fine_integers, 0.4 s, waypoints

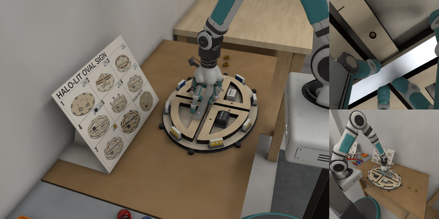R 422 -208 44, -2 0 -100, -100 7 2, 24, tips 0 -21 146, 89 -29 145, 11 16 145, -12 16 145, -89 -29 145. Base. Camera 292 849 786, 22 -77 -60, -96 -27 -1
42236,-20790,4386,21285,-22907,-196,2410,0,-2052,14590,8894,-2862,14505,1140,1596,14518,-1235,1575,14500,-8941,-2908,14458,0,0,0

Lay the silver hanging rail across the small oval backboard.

42213,-20759,4278,21287,-22896,-211,2626,0,-2148,14589,8889,-2850,14512,1247,1616,14529,-1332,1619,14529,-8962,-2886,14443,6,7,2
